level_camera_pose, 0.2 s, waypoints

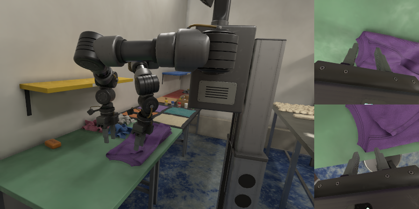R -60 373 756, -15 99 8, 37 -1 93, 38. L -205 373 814, 10 99 -3, 37 -1 93, 42. Base. Camera 467, 1 23 97, 100 -6 0
R485593439485599508537499593038 L449593453510599497537499593042 B500500500

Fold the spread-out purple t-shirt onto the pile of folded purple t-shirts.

R485600440487599509538496592033 L449600454512599499538496593032
